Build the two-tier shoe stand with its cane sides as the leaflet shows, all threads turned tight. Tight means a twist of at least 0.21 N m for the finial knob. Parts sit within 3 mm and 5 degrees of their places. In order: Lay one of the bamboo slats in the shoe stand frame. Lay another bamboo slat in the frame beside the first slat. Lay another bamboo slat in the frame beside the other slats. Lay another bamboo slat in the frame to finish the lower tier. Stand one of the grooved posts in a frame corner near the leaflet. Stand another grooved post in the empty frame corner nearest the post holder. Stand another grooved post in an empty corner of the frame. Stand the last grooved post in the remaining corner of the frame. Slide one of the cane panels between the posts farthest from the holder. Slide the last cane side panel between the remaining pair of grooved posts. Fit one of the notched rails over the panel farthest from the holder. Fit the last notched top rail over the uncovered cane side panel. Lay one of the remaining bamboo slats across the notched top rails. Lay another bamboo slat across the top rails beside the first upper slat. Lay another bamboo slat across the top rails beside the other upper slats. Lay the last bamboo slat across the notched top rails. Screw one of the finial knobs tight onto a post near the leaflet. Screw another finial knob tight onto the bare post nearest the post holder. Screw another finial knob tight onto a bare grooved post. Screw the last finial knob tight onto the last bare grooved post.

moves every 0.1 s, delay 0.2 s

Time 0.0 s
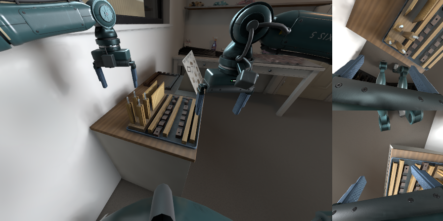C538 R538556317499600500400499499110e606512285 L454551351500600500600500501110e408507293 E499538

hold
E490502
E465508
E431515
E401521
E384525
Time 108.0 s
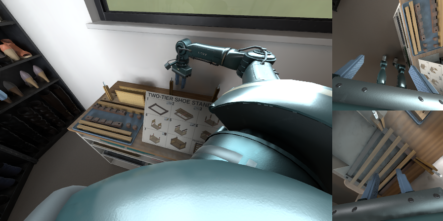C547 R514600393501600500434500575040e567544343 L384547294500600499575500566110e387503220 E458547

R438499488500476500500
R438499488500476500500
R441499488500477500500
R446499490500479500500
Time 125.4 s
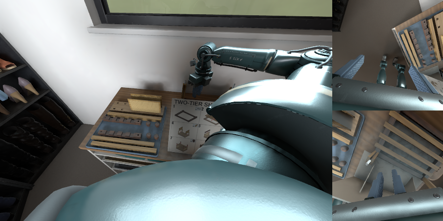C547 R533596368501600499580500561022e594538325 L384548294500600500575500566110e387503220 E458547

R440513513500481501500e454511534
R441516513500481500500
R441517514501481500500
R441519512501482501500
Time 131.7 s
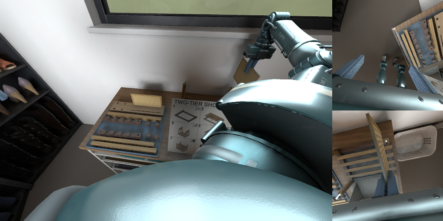C547 R612579390499600500599501485003e599537318 L384547294500600500575500566110e387503220 E458547

hold
hold
hold
R499500494
R498500487
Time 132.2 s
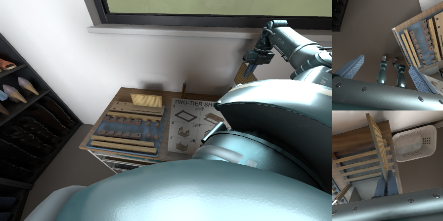C547 R613582390500600501599500484003e600537317 L384547294500600500575500566110e387503220 E458547

R498499481
R497499479e513502480
R497500482e511505483
R497500487e506502488
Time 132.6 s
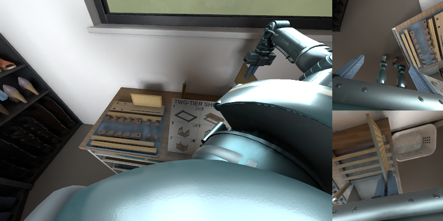C547 R612582385501600501599499484003e605537309 L384547294500600500575500566110e387503220 E458547

R499500493
R500502497
R500509500
R500518501
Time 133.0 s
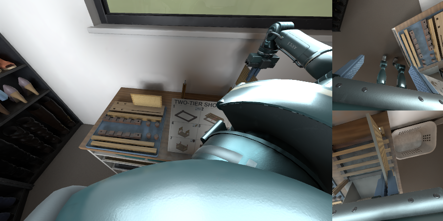C547 R611582380500600501599500484003e607538305 L384548294500600500575500566110e387503220 E458547

R500520500
R500517500
R500513500
R500510500
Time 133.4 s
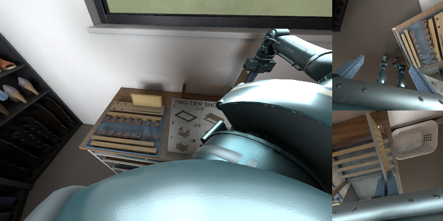C547 R611589380501600500599500484003e607538305 L384548294500600500575500566110e387503220 E458547

R500505500
hold
hold
R500511500
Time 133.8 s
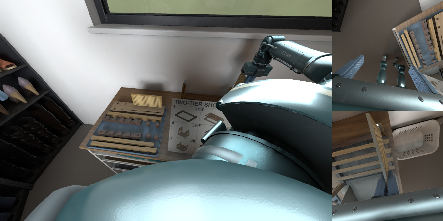C547 R611593380501600501599500484003e607538305 L384548294500600500575500566110e387503220 E458547

R500522500
R500530500e499505502 Le500500501
R500533500e498507504
R499535500
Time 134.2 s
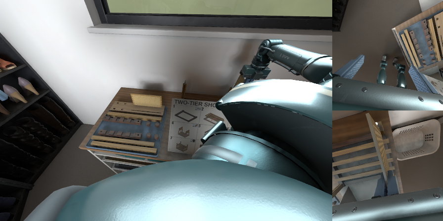C547 R611599380501600501599499484003e607539305 L384548294500600500575500566110e387503220 E458547

R499535500500500500500
R500534500
R500532500
R500525499
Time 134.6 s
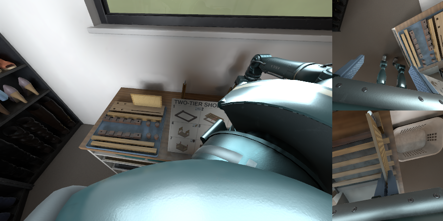C547 R611615380501600500599499484003e606540308 L384548294500600500575500566110e387503220 E458547

R500516500
R500507500
R500502500
hold
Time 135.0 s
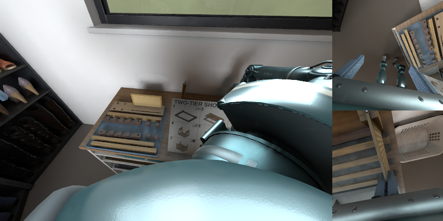C547 R611624380501600500599499484003e604541311 L384548294500600500575500566110e387503220 E458547

hold
R500501500500500500517
hold
hold
hold
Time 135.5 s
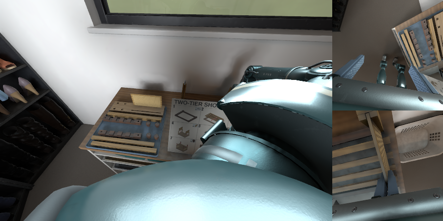C547 R611624380501600500599499484013e604541311 L384548294500600500575500566110e387503220 E458547

hold
hold
R500493500
R500481500
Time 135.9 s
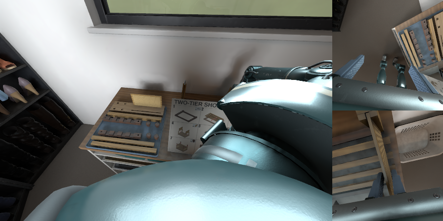C547 R611624380501600500599499484020e604541311 L384548294500600500575500566110e387503220 E458547

R496468500500498500500e506500490
R487456501500496500500e507499489
R470460503500491500500e503497494
R452478505499485500500e497499505
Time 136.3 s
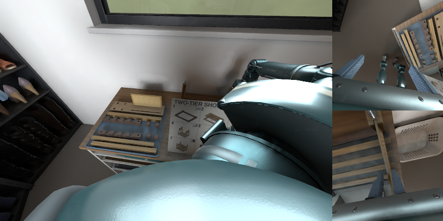C547 R608611380500600501599500487020e606540307 L384547294500600499575500566110e387503220 E458547

R439493507499481500500
R435500507500480500500
R435502507500480500500
R436502506500480501500
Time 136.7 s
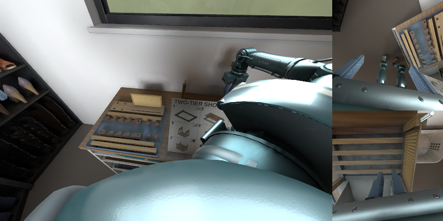C547 R585605383501600501599499513020e604539311 L384547294500600499575500566110e387503220 E458547

R436502507500480501500
R436502507499480500500
R435502507499480500500
R435501506500480501500
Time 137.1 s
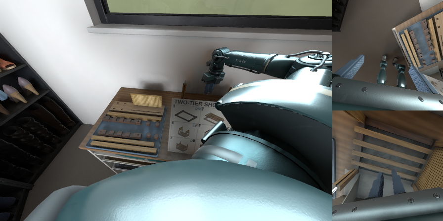C547 R557606386501600500591499542020e595539323 L384547294500600500575500566110e387503220 E458547

R436501506500480501500e466500529
R437502507500480500500e461498530
R436502508500480500500e456498528
R436501508501480500500
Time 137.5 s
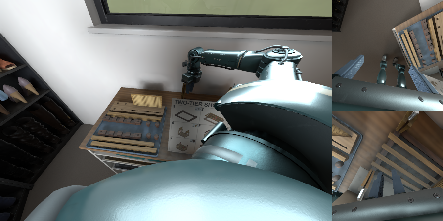C547 R528608389500600500574500568020e579540337 L384548294500600500575500566110e387503220 E458547

R436501507501480500500
R436502506500480501500
R435502507500480501500
R436502508500480500500
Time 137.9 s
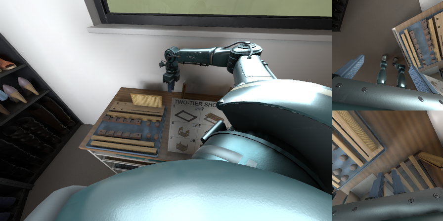C547 R500608393500600500550500587020e557540346 L384547294500600500575500566110e387503220 E458547

R438504507500481500500
R441507506501482500500
R453510505501486500500
R472515503501491500500
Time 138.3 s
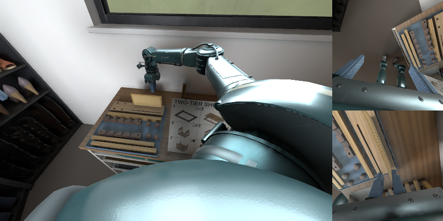C547 R473610396500600499523501597020e530543348 L384547294500600500575500566110e387503220 E458547

R489514503501496501500
R498507502
hold
hold
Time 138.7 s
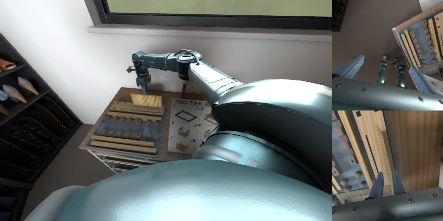C547 R465615397500600500515500599020e519546346 L384547294500600500575500566110e387503220 E458547

hold
hold
R500508500
R500517500
R500525500
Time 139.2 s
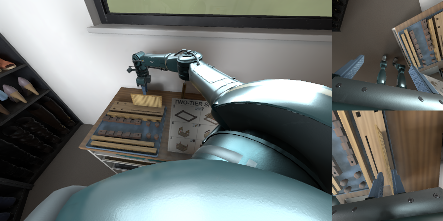C547 R465616397500600500515500599020e520547347 L384547294500600500575500566110e387503220 E458547

R500527500
R500523500
R500516500500500500500
R500508500
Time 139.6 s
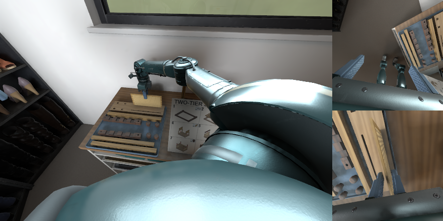C547 R466626397500600500515500599020e516552345 L384547294500600500575500566110e387503220 E458547

hold
R500500500
R500500500500500500480
hold
hold
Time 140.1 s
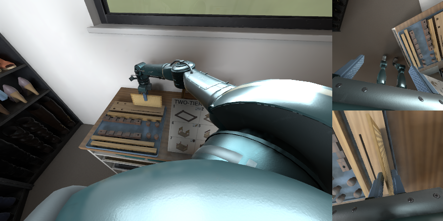C547 R466628397500600500515500599020e515554344 L384547294500600500575500566110e387503220 E458547

hold
hold
hold
hold
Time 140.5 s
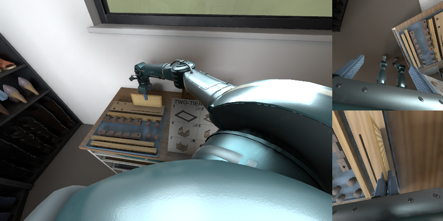C547 R466628397500600500515500599003e515554344 L384547294500600500575500566110e387503220 E458547

hold
R500489500
R501477500
R505461501500503500500
R512452501500508500500
R525451502500517500500
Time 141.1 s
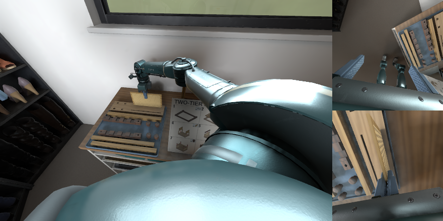C547 R466622397500600500515500599003e520548346 L384547294500600500575500566110e387503220 E458547

R538457503499526500500
R547462505499532500500e545478503 Le500499500
R550466505499535500500e545481500
R552468505499536500500e542485498
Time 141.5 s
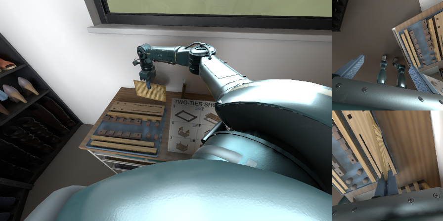C547 R478602398500600500544500590003e537538349 L384547294500600500575500566110e387503220 E458547

R552468506499536500500
R551467506500536499500
R551467505500535499500
R551468505500535500500
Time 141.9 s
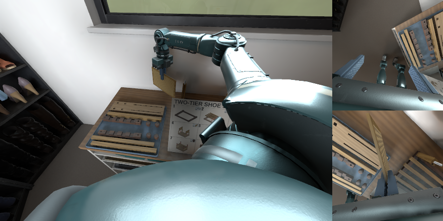C547 R501587400499600500584501554003e556532347 L384547294500600500575500566110e387503220 E458547

R551472506500535500500
R545490505500532500500
R537509504500526499500
R522519503499516499500
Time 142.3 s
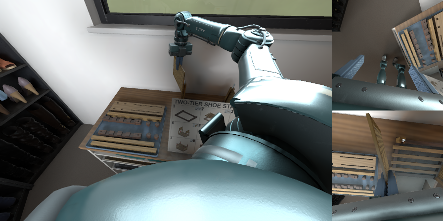C547 R522575402499600500600501505003e568531342 L384547294500600500575500566110e387503220 E458547

R509518501
R502511500500501500500
hold
hold
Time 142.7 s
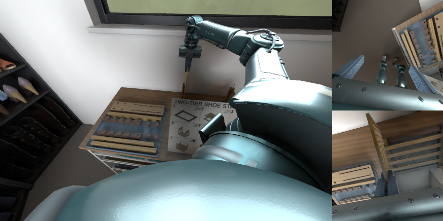C547 R531582403500600499599500485003e572533341 L384547294500600500575500566110e387503220 E458547

hold
R499500494
R498500487
R498499481
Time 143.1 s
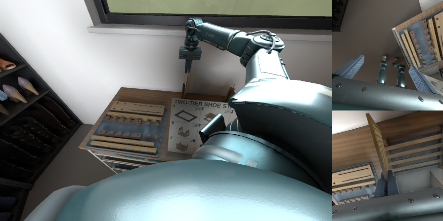C547 R531582402500600500599500485003e573533340 L384547294500600500575500566110e387503220 E458547

R497499479
R497500481500500500500
R498500487
R500500493
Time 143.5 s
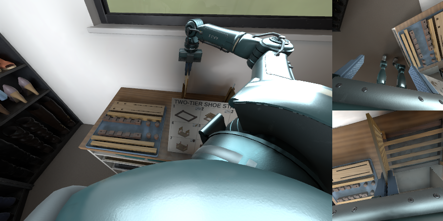C547 R529582393500600500599500485003e578534337 L384547294500600500575500566110e387503220 E458547

R500501498
R500509500
R499518500
R500520500
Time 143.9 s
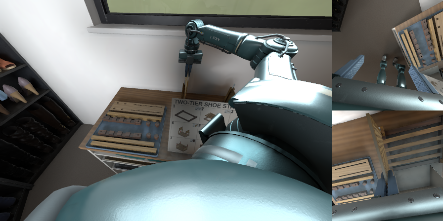C547 R529583392500600500599500485003e579535337 L384547294500600500575500566110e387503220 E458547

R500518500
R500514500
R500510500
R500505500
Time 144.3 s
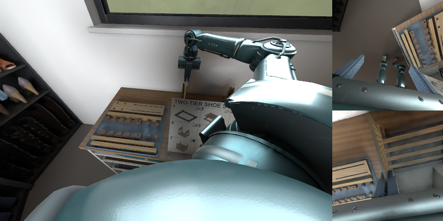C547 R529591392500600500599500485003e579536337 L384547294500600500575500566110e387503220 E458547

hold
hold
hold
R500510500
R500522500
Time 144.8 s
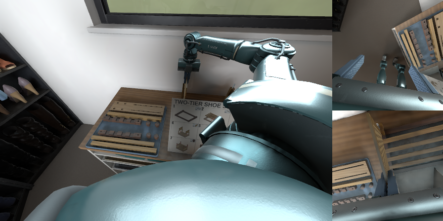C547 R529593392500600500599500485003e579537337 L384547294500600500575500566110e387503220 E458547

R500530500e498503500
R500534500e497503502
R500535500e497504503
R500535500e495505503
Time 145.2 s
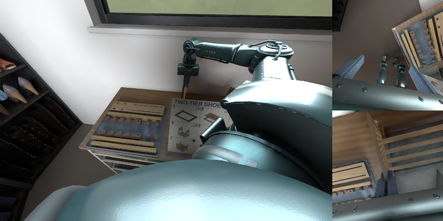C547 R529603392500600500599500485003e578538337 L384548294500600500575500566110e387503220 E458547

R500534500
R500533499
R500525499
R500516500
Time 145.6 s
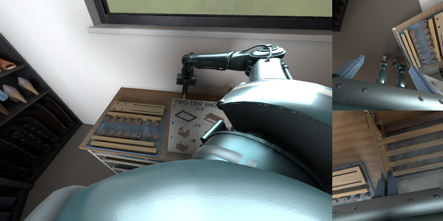C547 R529618392501600500599500485003e576541339 L384548294500600500575500566110e387503220 E458547

R500508500
R500502500
hold
hold
